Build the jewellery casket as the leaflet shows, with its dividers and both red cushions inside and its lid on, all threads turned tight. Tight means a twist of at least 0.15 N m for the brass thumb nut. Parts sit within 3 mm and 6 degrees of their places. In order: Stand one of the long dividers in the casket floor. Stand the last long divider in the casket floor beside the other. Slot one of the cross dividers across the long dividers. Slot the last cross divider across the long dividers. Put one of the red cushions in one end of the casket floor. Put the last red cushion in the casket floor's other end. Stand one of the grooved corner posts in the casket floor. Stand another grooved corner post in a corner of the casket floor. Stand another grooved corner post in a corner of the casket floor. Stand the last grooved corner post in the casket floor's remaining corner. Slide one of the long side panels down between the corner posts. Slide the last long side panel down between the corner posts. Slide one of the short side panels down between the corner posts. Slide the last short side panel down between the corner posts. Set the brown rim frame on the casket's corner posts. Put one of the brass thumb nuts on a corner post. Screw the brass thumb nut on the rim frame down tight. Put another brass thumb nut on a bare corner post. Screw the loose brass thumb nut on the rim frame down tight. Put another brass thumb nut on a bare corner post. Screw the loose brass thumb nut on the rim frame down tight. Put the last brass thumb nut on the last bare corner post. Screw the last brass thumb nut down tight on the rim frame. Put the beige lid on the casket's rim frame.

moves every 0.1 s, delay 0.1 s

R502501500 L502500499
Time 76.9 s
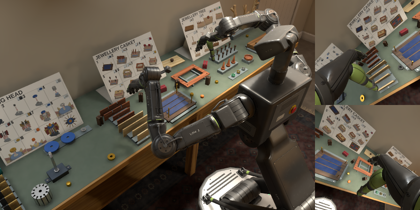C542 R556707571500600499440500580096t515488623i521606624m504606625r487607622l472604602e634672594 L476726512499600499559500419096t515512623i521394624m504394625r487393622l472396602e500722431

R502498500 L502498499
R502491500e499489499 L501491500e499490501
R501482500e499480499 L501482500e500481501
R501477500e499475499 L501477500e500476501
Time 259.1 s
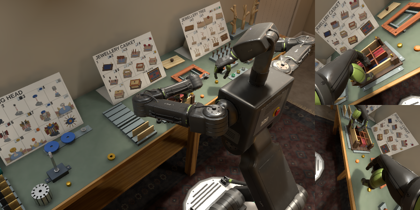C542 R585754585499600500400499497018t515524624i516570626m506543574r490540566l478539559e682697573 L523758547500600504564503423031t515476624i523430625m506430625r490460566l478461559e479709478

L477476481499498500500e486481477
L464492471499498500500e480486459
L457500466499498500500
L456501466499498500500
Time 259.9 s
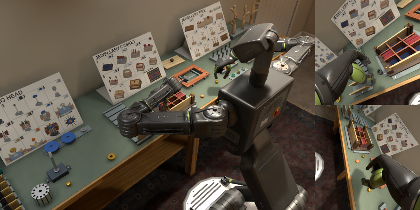C542 R585754585499600500400499497018t515524624i516570626m506543574r490540566l478539559e682697573 L489751520500600501568501427032t515477624i523430625m506430625r490460566l478461559e468703437

L458501467500498501500
L459502467499498501500
L464505471499498500500
L472511478500498500500
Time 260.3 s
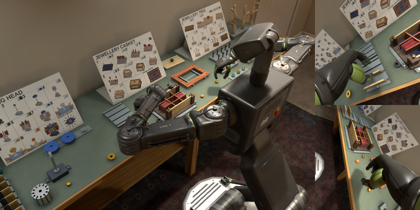C542 R585754585499600500400499497018t515524624i516570626m506543574r490540566l478539559e682697573 L475752508500600500570500429032t515477624i523430625m506430625r490460566l478461559e472701416

L484516488
L495517496499499500500
L500511499
hold
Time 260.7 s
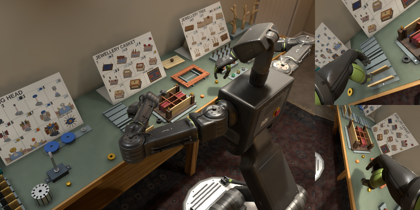C542 R585754585499600500400499497018t515524624i516570626m506543574r490540566l478539559e682697573 L470758505500600499571499430032t515477624i523430625m506430625r490460566l478461559e473702413

hold
hold
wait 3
L501501501
hold
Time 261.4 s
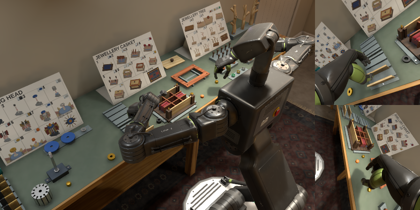C542 R585754585499600500400499497018t515524624i516570626m506543574r490540566l478539559e682697573 L471758506500600499571500430032t515477624i523430625m506430625r490460566l478461559e473702413

hold
hold
L500506499t500494500i500503500m500504500
L501511499501500500500
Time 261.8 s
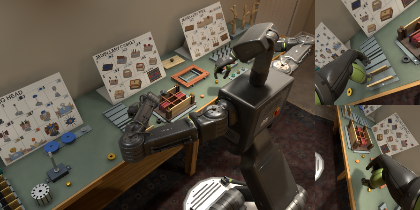C542 R585754585499600500400499497018t515524624i516570626m506543574r490540566l478539559e682697573 L471759506500600499571500430030t515476624i523430625m506430625r490460566l478461559e473702413

L502515499i500503500m500504500
L501518499t500496500i500503500m500504500
L501518499t500496500i500503500m500504500
L501516499t500496500i500503500m500504500
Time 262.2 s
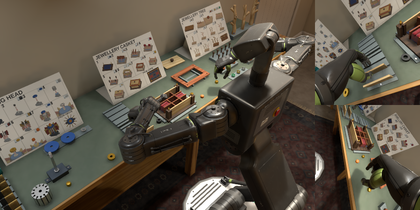C542 R585754585499600500400499497018t515524624i516570626m506543574r490540566l478539559e682697573 L471766506500600500571500430018t515468624i523435625m506437625r490460566l478461559e473705414

L501512500t500496500i500504500m500504500
L500509500t500496500m500504500
L500505499t500496500i500504500m500504500
Lt500496500i500504500m500504500
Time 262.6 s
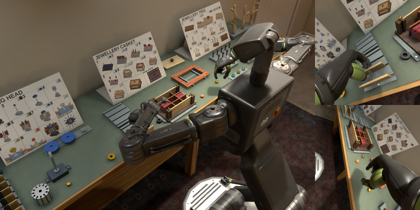C542 R585754585499600500400499497018t515524624i516570626m506543574r490540566l478539559e682697573 L471769506500600500571500430009t515464624i523439625m506441625r490460566l478461559e473706414

Lt500496500i500504500m500504500
Lt500496500i500504500m500504500
Lt499500500i500504500m500499500
L500500500i500504500
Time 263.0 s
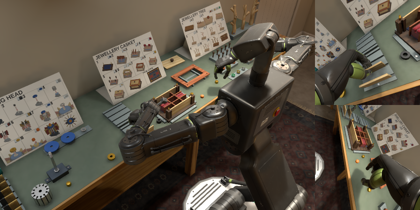C542 R585754585499600500400499497018t515524624i516570626m506543574r490540566l478539559e682697573 L471769506500600500571500430004t515462625i524443625m507443626r490460566l478461559e473706414

L500491500i500504500
L500479499t500495499i500500499m500502500
L501467499i500499500r500500499e500485496
L501458500t501495499r500500498l501499499
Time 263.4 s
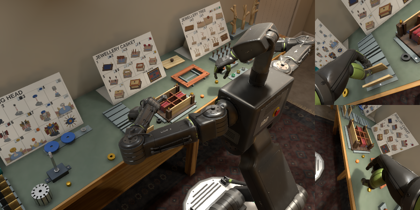C542 R585754585499600500400499497018t515524624i516570626m506543574r490540566l478539559e682697573 L471761506500600500571500430004t515462625i524444625m507443626r490460566l478461559e473703413

L501453500500502500500i500501500m500502499
L503455503499505500500l500500499
L512469513498510500500l500500499
L521486524497515500500
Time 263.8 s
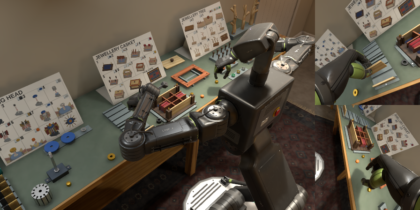C542 R585754585499600500400499497018t515524624i516570626m506543574r490540566l478539559e682697573 L474742509500600499563499423003t515461625i524443626m507443626r491460564l479461558e472698415

L526496530496518500500e490495534
Re500498500 L528500531496518500500e492494536
L528501530497518500500e494496536
L528501530497518499500e496497537
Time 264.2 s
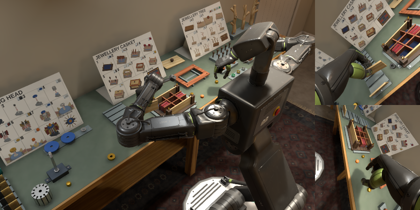C542 R585754585500600500400500497018t515524624i516570626m506543574r490540566l478539559e682697573 L485742521499600493543494410003t515461625i524443626m507443626r491460564l479460557e469696430

L528500530497518499500e498495539
L528500530497518500500
L528501530498518500500
L527501530498518500500
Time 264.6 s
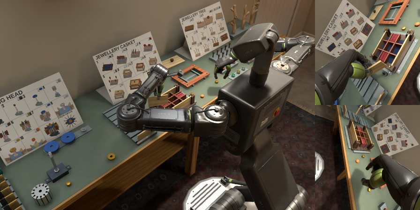C542 R585754585500600500400499497018t515524624i516570626m506543574r490540566l478539559e682698573 L496742535497599489517489402003t515461625i524443626m507443626r491460564l479460557e468695447

L527501529497518500500
L528500529497518500500
L528500529497518499500
L528500529497518499500
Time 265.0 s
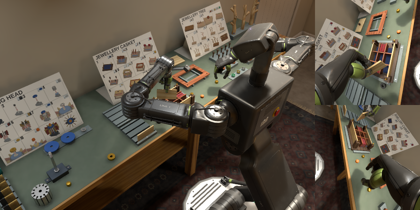C542 R585754585499600500400499497018t515524624i516570626m506543574r490540566l478539559e682698573 L508742548494599484490484402003t515461625i524443626m507443626r491460564l479460557e472695465

L527501529497518500500e516498539
L527501529498518500500e519496539
L527501529498518500500
L527501529497517500500
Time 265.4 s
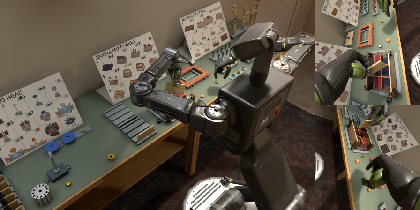C542 R585754585500600500400500497018t515524624i516570626m506543574r490540566l478539559e682697573 L520742562489598481463479409003t515461625i524443626m507443626r491460564l479460557e480695482

L527500528497517500500
L525501525498516500500
L520503521499513499500
L515506515499511500500
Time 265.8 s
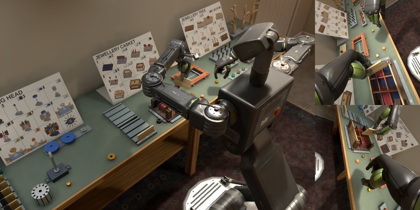C542 R585754585499600500400499497018t515524624i516570626m506543574r490540566l478539559e682697573 L531742574485597480442475423003t515461625i524443626m507443626r491460564l479460557e491697497

L509512508499510500500
L504516503499508500500
L500517500499506500500
L500515499500505500500
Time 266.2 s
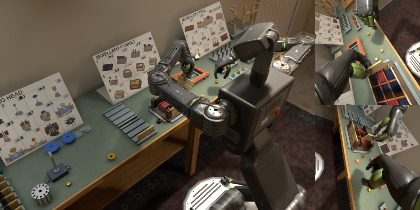C542 R585754585499600500400499497018t515524624i516570626m506543574r490540566l478539559e682697573 L532748576483596480434473430003t515461625i524443626m507443626r491460564l479460557e496700501

L500509499
hold
L500501498
hold
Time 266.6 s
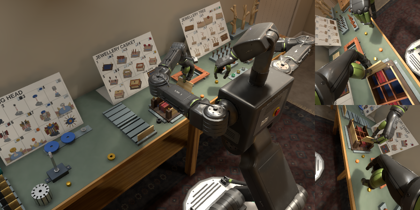C542 R585754585499600500400499497018t515524624i516570626m506543574r490540566l478539559e682697573 L533750576482596481432474431003t515461625i524443626m507443626r491460564l479460557e496702501

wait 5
L500500498
hold
L500500498
L500500498499500500500
hold
